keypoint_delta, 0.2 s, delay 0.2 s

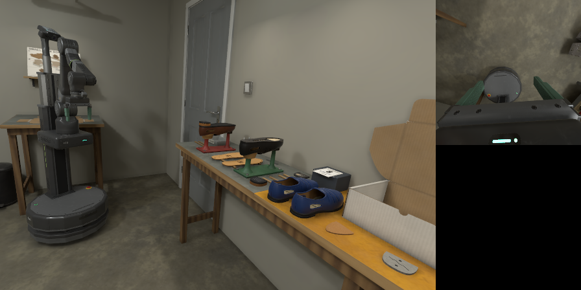R -797 227 1311, 0 100 0, -53 0 -85, 110. Base. Camera 394, 2 24 97, 100 -8 0

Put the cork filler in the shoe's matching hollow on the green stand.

R500455500500500500500500500
